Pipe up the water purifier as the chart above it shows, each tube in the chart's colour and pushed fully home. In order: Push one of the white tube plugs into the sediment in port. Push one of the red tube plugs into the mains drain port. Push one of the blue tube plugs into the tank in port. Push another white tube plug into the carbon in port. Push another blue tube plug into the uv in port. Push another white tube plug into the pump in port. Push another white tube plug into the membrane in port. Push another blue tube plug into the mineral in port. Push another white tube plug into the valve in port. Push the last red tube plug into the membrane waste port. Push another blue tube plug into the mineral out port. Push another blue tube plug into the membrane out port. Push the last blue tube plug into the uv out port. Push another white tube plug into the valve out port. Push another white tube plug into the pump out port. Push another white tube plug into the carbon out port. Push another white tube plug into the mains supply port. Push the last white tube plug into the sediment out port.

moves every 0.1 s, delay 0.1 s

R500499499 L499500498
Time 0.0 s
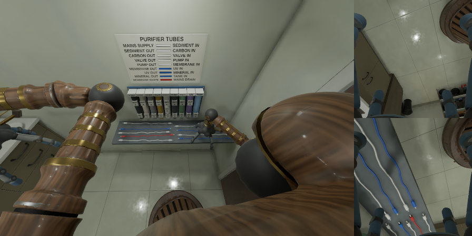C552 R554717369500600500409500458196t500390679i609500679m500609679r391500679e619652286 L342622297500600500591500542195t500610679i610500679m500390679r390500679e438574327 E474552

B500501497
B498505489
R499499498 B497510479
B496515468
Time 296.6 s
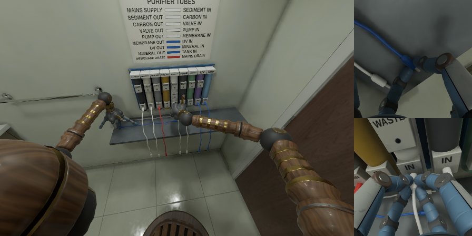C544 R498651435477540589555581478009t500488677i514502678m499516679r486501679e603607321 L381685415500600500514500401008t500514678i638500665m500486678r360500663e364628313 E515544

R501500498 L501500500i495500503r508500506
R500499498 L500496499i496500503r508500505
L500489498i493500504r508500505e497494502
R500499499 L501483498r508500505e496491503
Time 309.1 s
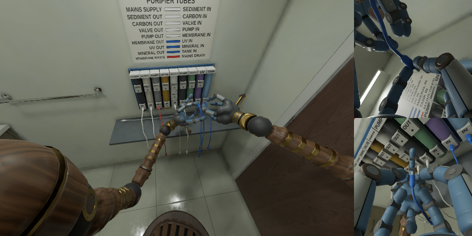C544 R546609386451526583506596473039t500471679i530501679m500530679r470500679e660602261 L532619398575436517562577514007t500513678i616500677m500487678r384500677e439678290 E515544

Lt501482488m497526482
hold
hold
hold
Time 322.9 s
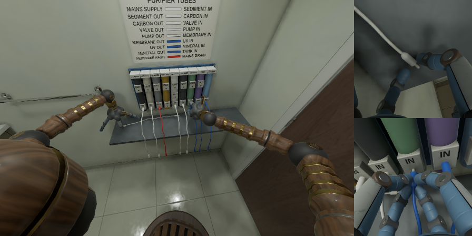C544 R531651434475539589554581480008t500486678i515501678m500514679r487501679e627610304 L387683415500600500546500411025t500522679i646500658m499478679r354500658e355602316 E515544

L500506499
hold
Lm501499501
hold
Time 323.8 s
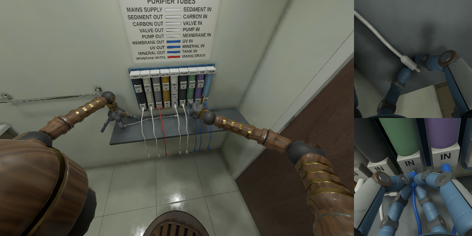C544 R530651437475539589554581479008t500487678i515501678m499514679r487501679e625610306 L387685416500600500546500411018t500519679i646500658m500482679r354500658e355604317 E515544

R500498518 Lt500495500m500505500
R499499517 Lt500499500m500501500
R500499512 Lt500493495i499500501m500511493r503500502
R501499508 Lt500486491i495500504m500521486r508500506
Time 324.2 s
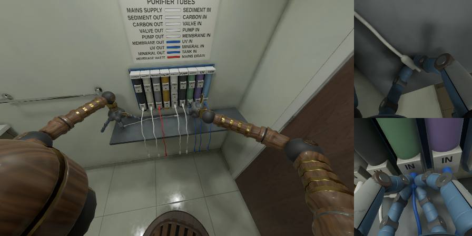C544 R529651440475539588554581479008t500488677i514503678m498515679r487502678e623609309 L387685417500600500546500411011t500515680i646500658m500485680r354500658e355604318 E515544

R502500502 Lt500481488i491500507m500528481r508500506
R502499498 L500502500i492500506m500526482r508500506
R501499497 L499499499i492500506r508500506
L499495498i492500506r508500505
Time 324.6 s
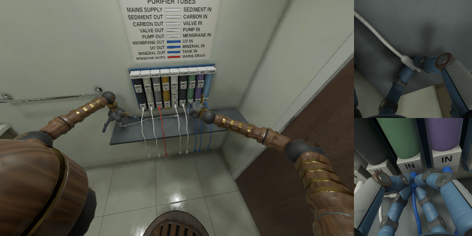C544 R530651438475539589554581479008t500487678i515502678m498515679r487501678e625609307 L387685416500600500546499411008t500514678i638500664m500487678r363500664e355604317 E515544

L500488498i492500505r508500505
L501482498i492500505r508500505
L501484498i492500505r507500504e499491503
L501488499i491500505r507500504
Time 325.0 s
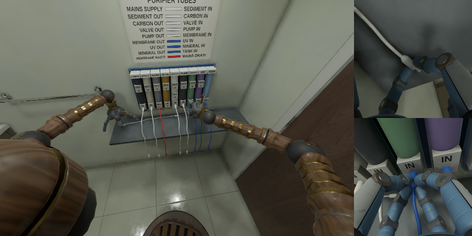C544 R530651437476539589554581480008t500487678i515502678m499515679r487501678e625609305 L387682415500600500546500411007t500514678i628500671m500487678r373500671e354602316 E515544

Li494500503r507500504
hold
Li497500501r505500503
Li497500501
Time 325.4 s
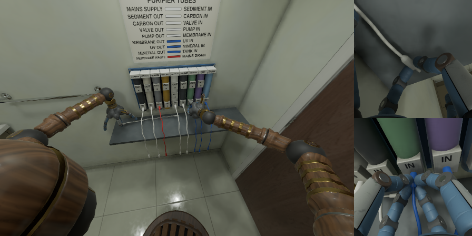C544 R530651437475539589554581480008t500487678i515502678m499515679r487501678e625609305 L387679415500600500546500411007t500514678i620500675m500487678r381500675e354600316 E515544

Li496500501
hold
Rt500510494i485499491m501484491r515500491 L501495497
Rt500501500i499500500m500499500r501500500 L501491494499502499500
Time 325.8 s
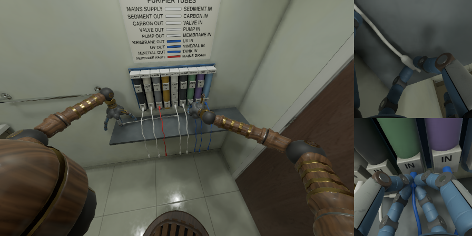C544 R530651437475539589554581480008t500487678i515502678m499515679r487501678e625609305 L387679415500600500546500411007t500514678i615500677m500487678r384500677e354600316 E515544

R501499499t500499500i501500500m500501500r499500500 L502484491497506498500
Rt500499499i501500499m500501499r499500499 L504477487496509498500
Rt500498499i502500499m500501499r499500499 L505469483494512497500e497483503
Rt500498499i502500499m500502499r498500499 L506461479492515495500e497479504
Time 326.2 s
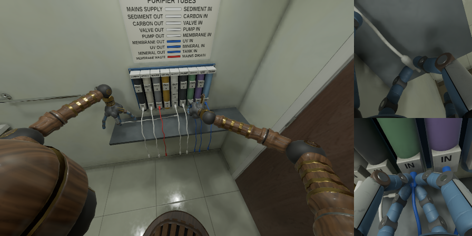C544 R530651437476539589554581480013t500484678i517502678m498517679r484501679e625609305 L388671411503600495537494407007t500514678i615500677m500487678r384500677e352598315 E515544

R501497498t500491500i509499500m501510500r490500500 L507453475492518494500e496477502
R502495496t500486501i513498501m501513500r486500500 L508448472492520493500e496477501
R504491493t500489501i510498501 L508444472493520491500e494466499
R506486490r494499501 L509442473496519488500e490449492
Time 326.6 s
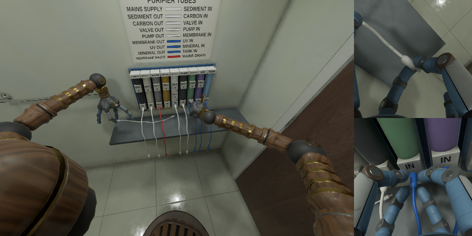C544 R531650436476539589554581480034t500473678i527501678m499526679r474501678e626609305 L391650399509598483508482402007t500514678i615500677m500487678r384500677e349587314 E515544

R509477484m501502500 L510441474500517485500e489458486
R512467476 L510441475503516482500
R511460468499500501500e522479488 L510441477505515479500
R506457460499500502500 L510441479508513476500e492514482
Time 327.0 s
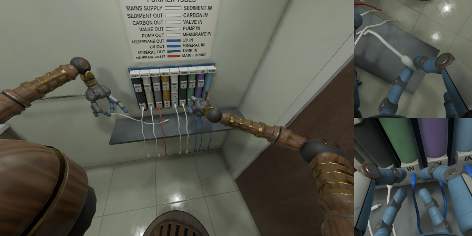C544 R535638428476538589554582480040t500470679i530500679m500530679r470500679e633603302 L396624389526595481478486403007t500514678i615500677m500487678r384500677e343571306 E515544

R498458452500500503500 L511442479509512474500e493522481
R490461447500501504500 L511443480510512474500e495519485
R485464446500501505500 L515447482511511475500e498519491
R484467448500500505500 L520456484511510475500e500526493
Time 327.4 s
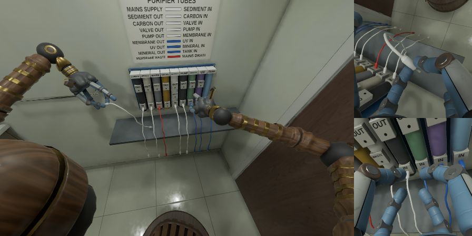C544 R532620407474538589550584479040t500470679i530500679m500530679r470500679e642597295 L402598381556582486459512409007t500514678i615500677m500487677r384500677e339577296 E515544

R487472457500500504500 L527466487512509476500
R491481469500500503500 L535477489514507478500
R494489482 L542488492515506479500
R498496492 L549500494516505480500e514556497
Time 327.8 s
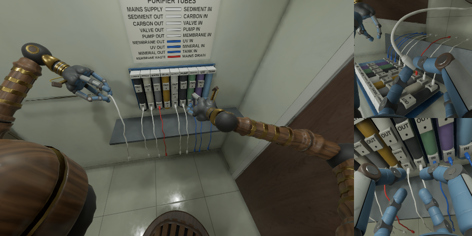C544 R527610391472536589545587479040t500470679i530500679m500530679r470500679e644596293 L415585376578562492458544421007t500514678i615500677m500487677r384500677e340591293 E515544

L555510497517503481500e520561497
R500499498 L559515498518501482500e527567497
L560518498518501482500e534570498
L559518498518501483500e540569498
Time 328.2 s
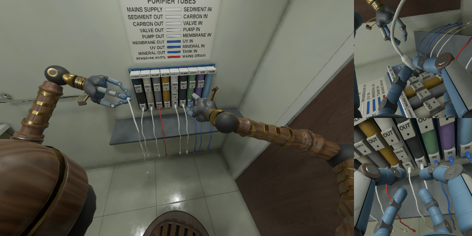C544 R526610390472536589545587479040t500470679i530500679m500530679r470500679e644596293 L440589375592539502470573438007t500514678i615500677m501487677r384500677e348617292 E515544

R500498497500500501500 L554518500517500483500e545565496
R499496494500500502500 L547518502516499483500e548561492
R497494491499500503500 L541518503515498484500
R495491487499499505500 L535518505513497484500t500482488m497525484
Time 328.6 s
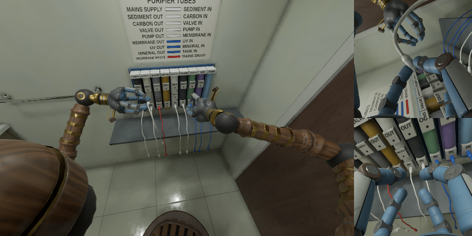C544 R525609388472536589543588479040t500470679i530500679m500530679r470500679e644596293 L462597375599513508491591460007t500514678i615500677m502487677r384500677e366645289 E515544

R493488483499498507500 L530519506513496484500
R492487480499498508500 L526519508513495484500
R490487480499499508500 L521519510512495483500
R488487480498499508500 L518520511511495483500e557529484
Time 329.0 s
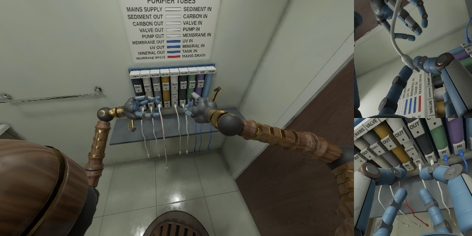C544 R522604381466534588534591478040t500470679i530500679m500530679r470500679e644598292 L474604379598486514517596479007t500514678i615500677m501487678r384500677e392667282 E515544

R486489480498498509500 L516521512511494483500
R483494484498498511500 L515522514512493481500
R478501490498498511500 L515522516512492480500
R475509500499498510500 L513520514511493482500
